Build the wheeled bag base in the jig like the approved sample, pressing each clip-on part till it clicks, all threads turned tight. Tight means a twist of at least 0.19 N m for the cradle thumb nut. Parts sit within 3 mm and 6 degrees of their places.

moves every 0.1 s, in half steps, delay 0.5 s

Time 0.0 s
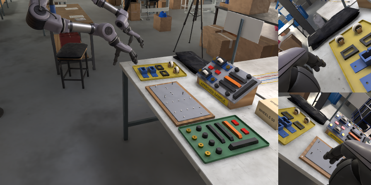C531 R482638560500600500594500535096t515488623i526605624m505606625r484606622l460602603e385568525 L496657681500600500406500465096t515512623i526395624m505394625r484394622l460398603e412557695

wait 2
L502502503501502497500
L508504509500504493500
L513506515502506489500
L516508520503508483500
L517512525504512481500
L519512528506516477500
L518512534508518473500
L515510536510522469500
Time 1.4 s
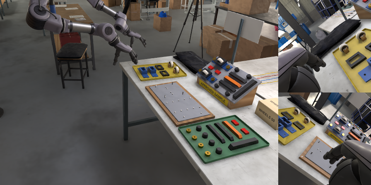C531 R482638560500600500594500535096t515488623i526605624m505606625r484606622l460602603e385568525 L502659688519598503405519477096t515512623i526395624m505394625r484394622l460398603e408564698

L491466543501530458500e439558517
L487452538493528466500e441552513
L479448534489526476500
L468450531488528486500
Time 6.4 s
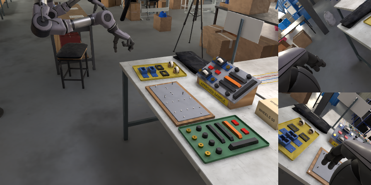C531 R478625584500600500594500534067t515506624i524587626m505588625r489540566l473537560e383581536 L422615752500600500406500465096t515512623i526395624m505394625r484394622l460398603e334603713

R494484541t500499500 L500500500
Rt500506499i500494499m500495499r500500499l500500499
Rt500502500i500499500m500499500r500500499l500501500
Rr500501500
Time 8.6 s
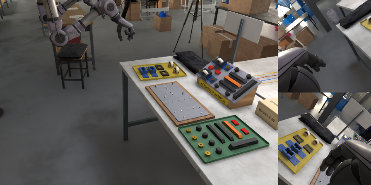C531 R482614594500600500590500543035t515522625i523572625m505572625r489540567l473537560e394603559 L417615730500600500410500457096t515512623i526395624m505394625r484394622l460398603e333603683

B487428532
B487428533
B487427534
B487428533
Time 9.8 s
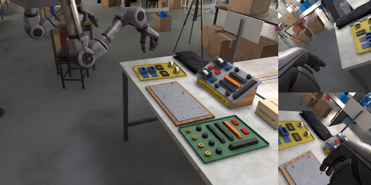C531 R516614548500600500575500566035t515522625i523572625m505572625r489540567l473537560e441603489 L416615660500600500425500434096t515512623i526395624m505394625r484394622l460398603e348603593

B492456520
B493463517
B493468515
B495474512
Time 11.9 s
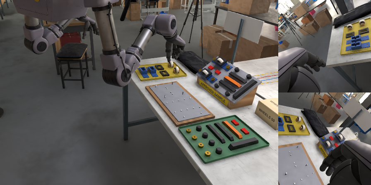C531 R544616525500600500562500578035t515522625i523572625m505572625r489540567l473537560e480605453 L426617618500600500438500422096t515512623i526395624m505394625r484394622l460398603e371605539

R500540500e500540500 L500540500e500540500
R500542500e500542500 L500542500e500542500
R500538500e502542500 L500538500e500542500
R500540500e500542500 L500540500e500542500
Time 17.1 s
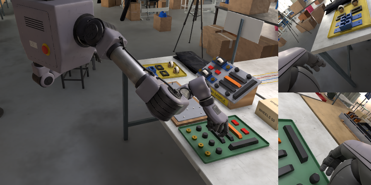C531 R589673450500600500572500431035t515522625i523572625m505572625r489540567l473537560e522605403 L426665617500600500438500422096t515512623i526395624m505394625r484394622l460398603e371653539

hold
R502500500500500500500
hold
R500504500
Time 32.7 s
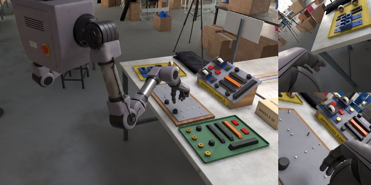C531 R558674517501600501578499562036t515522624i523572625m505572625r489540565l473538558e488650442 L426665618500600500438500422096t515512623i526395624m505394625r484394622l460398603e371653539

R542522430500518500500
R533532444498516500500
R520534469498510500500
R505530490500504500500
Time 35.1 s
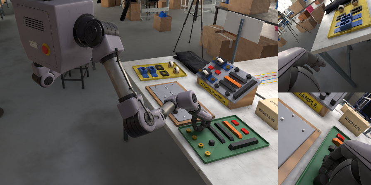C531 R580692482500600500594500535023t515527625i522564626m505564626r489540566l473538559e502633413 L426665617500600500438500422096t515512623i526395624m505394625r484394622l460398603e371653539

R503454556l500500498
R504458582r500500497l500500498
R505466596
R503476602r500501497l500501498
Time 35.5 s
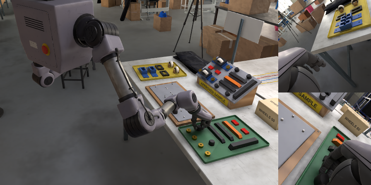C531 R580691482500600500594500535020t515530624i522565625m505565625r489540563l473538557e503632412 L426665618500600500438500422096t515512623i526395624m505394625r484394622l460398603e371653539

R503480602
R503484602
R505488600r500501499l500501498
R503490602
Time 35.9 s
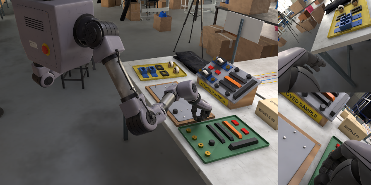C531 R580682493500600500594500535020t515529624i522564625m505564625r489540560l473538555e504637421 L426665617500600500438500422096t515512623i526395624m505394625r484394622l460398603e371653539

R503494602
R503500602
R505506600
R505518588
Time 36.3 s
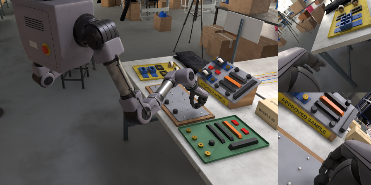C531 R581677515500600500594500535020t515529624i522564625m505564625r488541557l473538553e501647450 L426665618500600500438500422096t515512623i526395624m505394625r484394622l460398603e371653539

R502530570
R500532538
R501528512
R500516498
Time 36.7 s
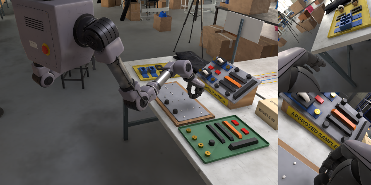C531 R582676537500600500594500535020t515529624i522564625m505564625r488542556l472539551e499646476 L426665617500600500438500422096t515512623i526395624m505394625r484394622l460398603e371653539

hold
R500500500
hold
hold
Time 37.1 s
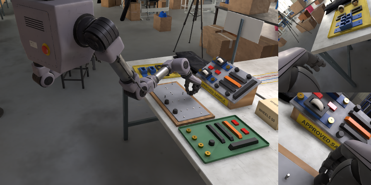C531 R582681552500600499594500535020t515529624i522564625m505564625r488542556l472539551e499641490 L426665618500600500438500422096t515512623i526395624m505394625r484394622l460398603e371653539

R502508498504500498500
R500518498506500496500
R500522498504500498500
R500520500
hold
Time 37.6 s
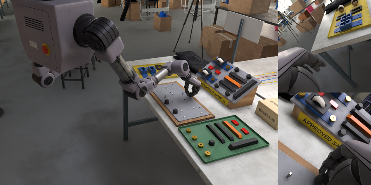C531 R582683552500600500594500535020t515529624i522564625m505564625r488542556l472539551e498642490 L426665618500600500438500422096t515512623i526395624m505394625r484394622l460398603e371653539

R500502500
hold
hold
R498510498t504530488i499484495m500485494r500501500l500501500
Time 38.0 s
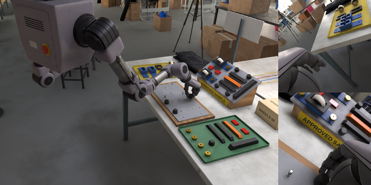C531 R582686552502600502594498535020t515529624i522564625m505564625r488542556l472539551e498643488 L426665617500600500438500422096t515512623i526395624m505394625r484394622l460398603e371653539

R494522496t506543478i498477491m500479490
R488534493t506543477i498477490m500478489
R481548489t507544476i498477490
R481550487
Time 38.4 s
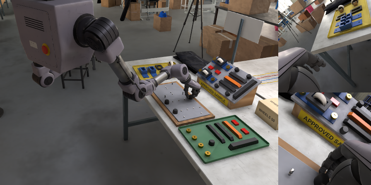C531 R582688552502600503594497535020t515529624i522564625m505564625r488542556l472539551e497643488 L426665617500600500438500422096t515512623i526395624m505394625r484394622l460398603e371653539

Ri498477491r500500499
hold
hold
R492524494t503524491i499488496m500488495
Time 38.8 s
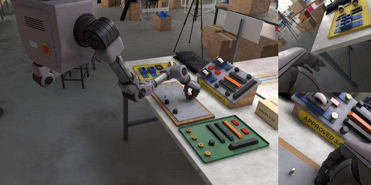C531 R582689552503600504593495535018t514530623i522563625m505563624r488543556l472540551e497643488 L426665618500600500438500422096t515512623i526395624m505394625r484394622l460398603e371653539

R500506500t500499500i500499500m500499500r500500501
R502502500i500500499m500499500
R500502500i500501500m500501500
R498490500t500501500
R500474494500502500500t500501500i500501500m500501500
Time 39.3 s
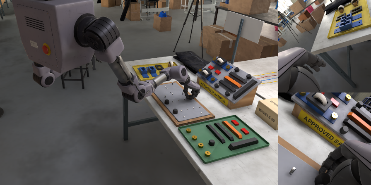C531 R582689552504600504593495535018t514530623i522563625m505564624r488543556l472540551e496644487 L426665618500600500438500422096t515512623i526395624m505394625r484394622l460398603e371653539

R503456472500512500500t500496500i500504500m500504500
R505446446500522500500t500497500r500499503l500499503
R506452418498530500500t500494500i501506500m500506500r500499505l500499504
R507466402498532502500i500503500m500503500r500499505l500499504
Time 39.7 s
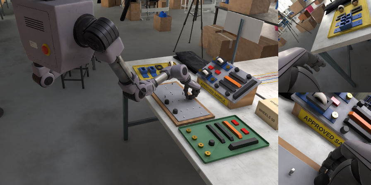C531 R582688552502600503594497535023t514527623i522565625m505565625r488543556l472540551e497643488 L426665618500600500438500422096t515512623i526395624m505394625r484394622l460398603e371653539

R507478396498532502500t501497501r500499505l500499504
R508482391498532502500r500499504l500499504
R508488389498532502500r500499504l500499504
R509490393498532500500i500501500
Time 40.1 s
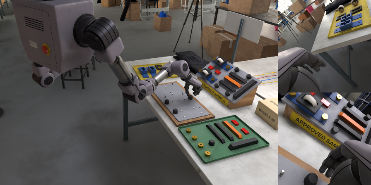C531 R583680546502600503596497527028t514525623i522568625m505569625r488543557l472540552e497644485 L426665618500600500438500422096t515512623i526395624m505394625r484394622l460398603e371653539

R508492391498532500500
R509494393500532502500
R508496391500532502500
R508498391498532502500
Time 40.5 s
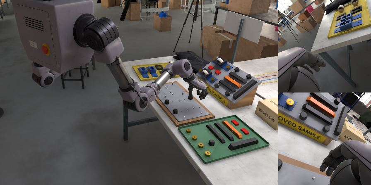C531 R584674524502600502600498504035t515521624i523571625m505572625r489541563l473538557e499647470 L426665618500600500438500422096t515512623i526395624m505394625r484394622l460398603e371653539

R507500394498532502500
R509502393498532502500
R508508391498532502500
R509514393500532502500
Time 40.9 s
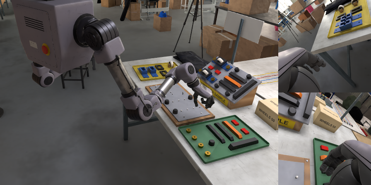C531 R586672501502600501598499480036t515521624i523572625m505572625r489541566l473538559e504645450 L426665618500600500438500422096t515512623i526395624m505394625r484394622l460398603e371653539

R505524408500530502500
R504534426500526500500
R504536458500516500500
R501528488
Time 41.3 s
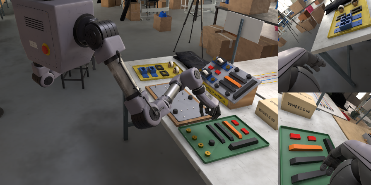C531 R588672478501600500590499457036t515521624i523572625m505572625r489541566l473538559e510636428 L426665618500600500438500422096t515512623i526395624m505394625r484394622l460398603e371653539

R500516502
hold
R500500500
hold
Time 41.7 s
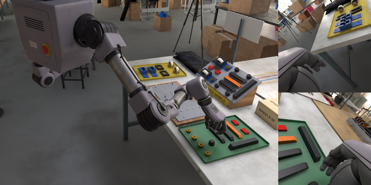C531 R590677458500600500579500438036t515521624i523572625m505572625r489541566l473538559e514623411 L426665617500600500438500422096t515512623i526395624m505394625r484394622l460398603e371653539

R500502500
R500520500
R500538500
R500544502
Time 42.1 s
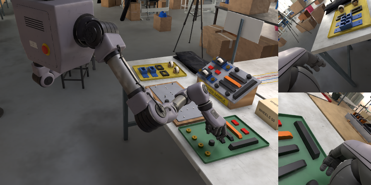C531 R590681456500600500577500436036t515521624i523572625m505572625r489541566l473538559e512625413 L426665618500600500438500422096t515512623i526395624m505394625r484394622l460398603e371653539

R500540500t500502500m500499500
R500528500t500505500i500496500m500496500
R500518500t500505500
R500510500t500505500m500496500
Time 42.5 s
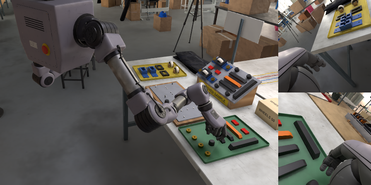C531 R590682456500600500577500436036t515521624i523572625m505572625r489541566l473538559e512627413 L426665617500600500438500422096t515512623i526395624m505394625r484394622l460398603e371653539

Rt500504500i500496500m500496500
Rt500504500i500496500m500496500
Rt500504500m500496500
Rt500499500i500496500m500501500
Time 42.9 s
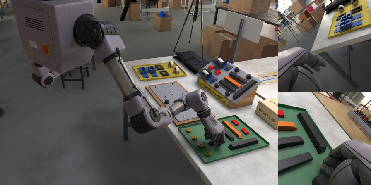C531 R590691456500600500577500437033t515523624i523572625m505570625r489541566l473538559e508632418 L426665618500600500438500422096t515512623i526395624m505394625r484394622l460398603e371653539

Rt500504499i500499500m500499500
R500498500t501512497i500496499m500495498r500500498l500500498
R500486500t501519494i500494498m500492497r500500497
R500472504t501515496m500493497l500500497
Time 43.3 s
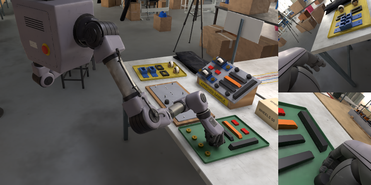C531 R590692456500600500577500436024t515528625i522567625m505566625r489541566l473538559e507633419 L426665617500600500438500422096t515512623i526395624m505394625r484394622l460398603e371653539

R501460528m500492497r500500497
R503454558i499493498r500500497l500500498
R502458586t501514496l500500498
R503466598t501515495i499492498m500491497r500500497l500500498
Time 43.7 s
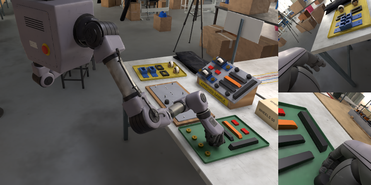C531 R590692456500600500577500436022t515528625i522565625m505566625r489541566l473538559e507633419 L426665617500600500438500422096t515512623i526395624m505394625r484394622l460398603e371653539

R503476602t502517495i499491498l500500498
R503482604m500490497r500501497l500501498
R503484606t502518494l500501498
R503488606i499491497m500490496r500501498l500501498
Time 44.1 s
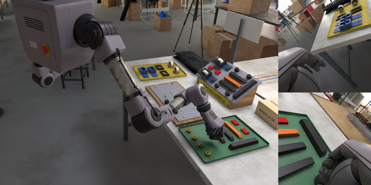C531 R590684462500600500577500436020t515530624i522565625m505566625r489541562l473538556e509634422 L426665617500600500438500422096t515512623i526395624m505394625r484394622l460398603e371653539

R503492606
R501494604t502519494r500501499l500501498
R503498604r500501499
R503506604l500501499
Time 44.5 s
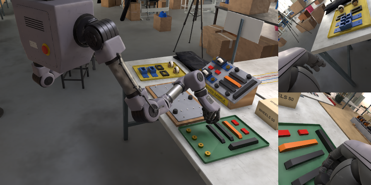C531 R591678484500600500577500436020t515530624i522565625m505565625r488541559l473538554e509643447 L426665617500600500438500422096t515512623i526395624m505394625r484394622l460398603e371653539

R503520592
R502532574
R500532540500500500500
R501526510
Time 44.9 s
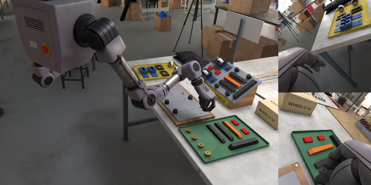C531 R591676507500600500577500436020t515530624i522565625m505565625r488542557l472539552e508642473 L426665618500600500438500422096t515512623i526395624m505394625r484394622l460398603e371653539

R500516498
hold
R500500500
hold
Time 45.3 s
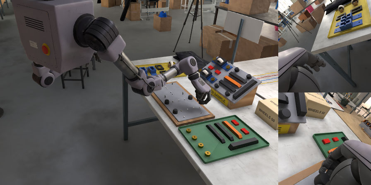C531 R592680527500600500577500436020t515530624i522565625m505565625r488543556l472540551e508636492 L426665618500600500438500422096t515512623i526395624m505394625r484394622l460398603e371653539

R500502500
R500510500498500498500
R502518502496500496500
R502520502
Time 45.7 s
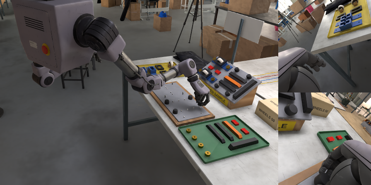C531 R591683528500600500577500436020t515530624i522565625m505565625r488543556l472540551e507635493 L426665617500600500438500422096t515512623i526395624m505394625r484394622l460398603e371653539

R500518500
hold
R500504500
hold
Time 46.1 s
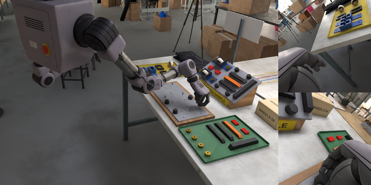C531 R592685528501600499577499436020t515530624i522565625m505565625r488543556l472540551e507635494 L426665617500600500438500422096t515512623i526395624m505394625r484394622l460398603e371653539

hold
R498508498t502524492i499488497m500488495
R494518498t504537483i498481493m500481491r500500501l500500501
R488530497t506544477i498478491m500478489
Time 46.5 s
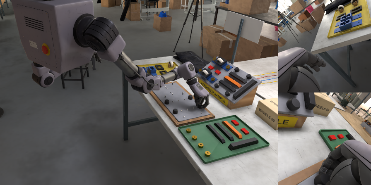C531 R592688528501600498577498436020t515530624i522565625m505565625r488543556l472540551e507635494 L426665617500600500438500422096t515512623i526395624m505394625r484394622l460398603e371653539

R482544495t507545476i498477491m500477489
R482544493t507545475i498478491r500500499
R482542493m500478490l500500499
hold
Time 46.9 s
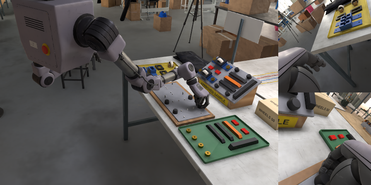C531 R592688528502600498577497436019t515530624i522564625m505565625r488543556l472540551e507635494 L426665618500600500438500422096t515512623i526395624m505394625r484394622l460398603e371653539

hold
R492520496t503525491i499488496m500488496
R500504498t500500501i500499500m500499500l500500501
R502502500t500499500i500501500m500500499
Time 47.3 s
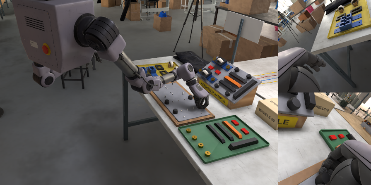C531 R592689528504600499577496436018t514531624i522563625m505565624r488543556l472540551e506636494 L426665618500600500438500422096t515512623i526395624m505394625r484394622l460398603e371653539

R500500500m500501500
R500488500t500501499i500501500
R502474496t500500499i500501500m500501500
R511452479502506498500t500496500i500504500m500504500r500500501
R520440455504514496500i500503500m500503500r500499503l500499502
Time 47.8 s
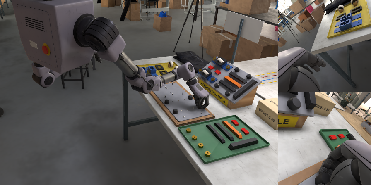C531 R592689528502600498577497436020t514530624i522564625m505565625r488543556l472540551e507635494 L426665617500600500438500422096t515512623i526395624m505394625r484394622l460398603e371653539

R530446430506518496500i500503500m500503500r500499505l500499504
R540460414508518496500m500500501r500499505l500499504
R543474408508518494500r500499506l500499505
R543482404506518494500m500499500r500499505
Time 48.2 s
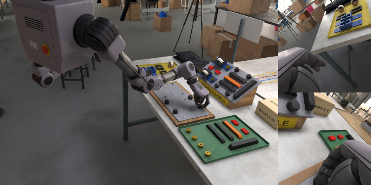C531 R592686528502600498577498436023t514528624i522566625m505567625r488543556l472540552e507635494 L426665618500600500438500422096t515512623i526395624m505394625r484394622l460398603e371653539

R543486402506520494500t501500500r500499504l500499503
R543490404506520494500l500499502
R543494406506518494500
R543496404504518492500r500500501
